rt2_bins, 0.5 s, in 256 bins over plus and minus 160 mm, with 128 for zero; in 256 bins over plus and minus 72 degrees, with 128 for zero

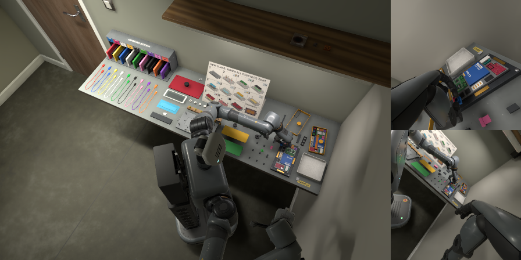R 276 -318 1180, -4 -24 -97, 65 73 -21, 96, tips 17 -13 122, 29 106 123, 6 107 125, -18 107 121. L 536 151 846, 0 0 -100, -81 58 0, 3, tips 17 -32 108, 25 -57 109, 6 -44 66, -13 -42 58. Base. Camera 14 -427 2304, 2 48 -88, 98 -20 -8

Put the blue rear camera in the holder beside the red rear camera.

0 128 128 128 128 128 128 0 128 128 128 128 128 128 128 128 128 128 128 128 138 116 118 129 129 138 255 128 128 128 128 128 128 128 128 128 128 128 128 128 128 128
